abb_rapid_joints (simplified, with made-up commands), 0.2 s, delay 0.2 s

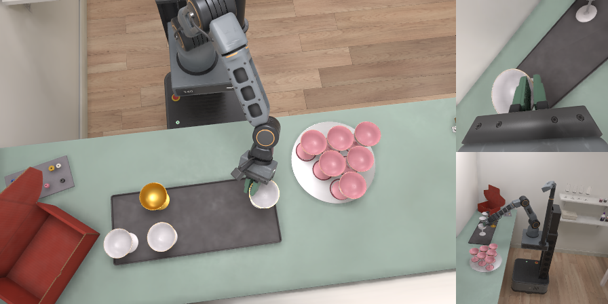R joints -23 23 102 121 -34 106, 601 127 216, 66 -25 -71, -55 -81 -23, 9. Torso joints 472. Base. Camera 741 37 1165, -26 3 -96, 11 99 0
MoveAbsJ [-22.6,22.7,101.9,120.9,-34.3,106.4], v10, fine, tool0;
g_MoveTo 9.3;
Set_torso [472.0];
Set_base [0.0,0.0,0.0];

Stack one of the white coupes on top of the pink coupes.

MoveAbsJ [-32.5,20.8,101.5,124.2,-34.3,101.4], v300, fine, tool0;
g_MoveTo 0.0;
